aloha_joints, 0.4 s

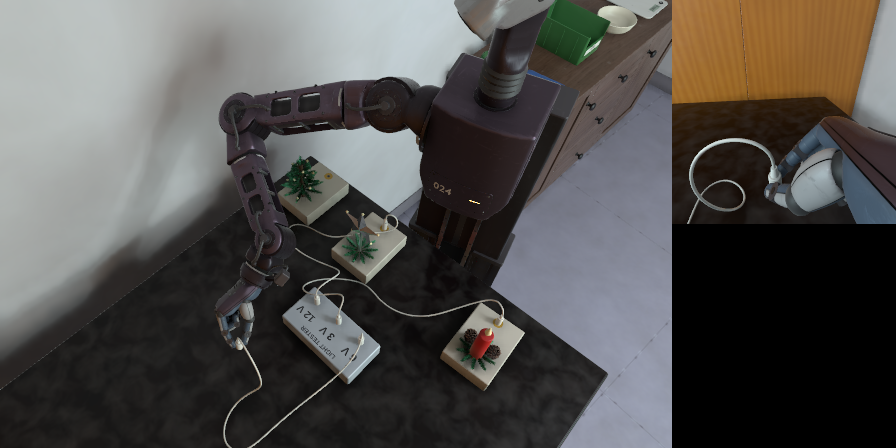R joints 36 70 -67 121 -1 -54 136, 497 -256 1141, 51 41 -75, 72 -69 11, 1, tips 13 30 104, 13 50 106, 5 38 53, -8 36 47, -18 35 43. Torso joints 926. Base. Camera 735 93 2071, -50 -28 -82, -50 87 0
[0.625, 1.225, -1.163, 2.107, -0.009, -0.944, 2.367, 0.02, 0.013, 0.030, 0.104, 0.013, 0.050, 0.106, 0.005, 0.038, 0.053, -0.008, 0.036, 0.047, -0.018, 0.035, 0.043, 0.926, 0.000, 0.000, 0.000]

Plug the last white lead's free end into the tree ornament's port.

[0.617, 1.229, -1.157, 2.095, -0.022, -0.847, 2.552, 0.00, 0.014, 0.040, 0.101, 0.015, 0.038, 0.102, 0.005, 0.038, 0.053, -0.008, 0.036, 0.047, -0.018, 0.035, 0.043, 0.927, 0.000, 0.000, 0.000]
